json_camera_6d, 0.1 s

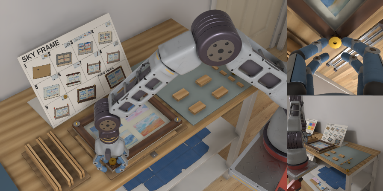R -107 232 1253, -1 70 72, 100 5 -4, 27, tips 18 -22 147, 18 21 146, -18 21 146, -18 -22 146. Base. Camera 1919, 0 -70 -72
{"arm": {"position": [-0.107, 0.232, 1.253], "rotation": [0.063, -0.714, 0.697, 0.998, 0.049, -0.040], "gripper": 0.027, "thumb": [0.018, -0.022, 0.147], "index": [0.018, 0.021, 0.146], "middle": [-0.018, 0.021, 0.146], "ring": [-0.018, -0.022, 0.146]}, "base": [0.000, 0.000, 0.000]}

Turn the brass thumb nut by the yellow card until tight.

{"arm": {"position": [-0.107, 0.232, 1.253], "rotation": [0.122, -0.710, 0.693, 0.993, 0.091, -0.081], "gripper": 0.019, "thumb": [0.018, -0.017, 0.147], "index": [0.018, 0.017, 0.147], "middle": [-0.018, 0.017, 0.147], "ring": [-0.018, -0.017, 0.147]}, "base": [0.000, 0.000, 0.000]}
